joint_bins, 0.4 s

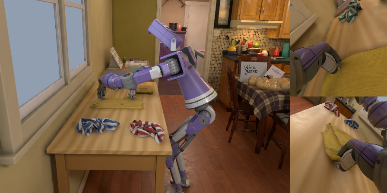R joints 89 39 -78 100 95 -55 -47, 443 -19 814, -1 8 -100, -11 99 8, 15, tips 16 37 121, 21 64 124, 4 69 124, -13 69 121. L joints 97 30 -77 60 88 -45 -25, 668 117 813, 4 -4 -100, -69 72 -5, 4, tips 16 -42 120, 21 -58 123, 4 -62 123, -12 -61 121. Torso joints 391. Base. Camera -322 1801 1450, 33 -90 -30, -94 -35 2

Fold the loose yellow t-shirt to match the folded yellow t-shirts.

127 126 127 126 126 129 129 8 128 131 128 128 124 128 128 125 128 128 125 128 127 129 128 128 128 129 127 0 128 126 128 128 129 128 128 130 128 128 130 128 128 128 128 128
